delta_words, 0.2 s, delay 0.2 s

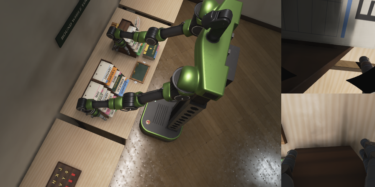R -52 1618 999, 0 100 0, -94 0 33, 126, tips 0 -75 146, 12 74 147, -12 74 147. L -225 1619 403, 0 100 0, 94 0 -33, 126, tips 0 75 145, 12 -74 147, -12 -74 147. Base. Camera 1723, 7 94 35, 100 -7 0

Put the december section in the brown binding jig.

R right 1 down 6 near 3 tipaway 1 tipleft 3 close 16t500512500i500488500m500488500 L left 1 up 2 near 2 tipaway 1 tipleft 3 close 15t500488500i500512500m500512500
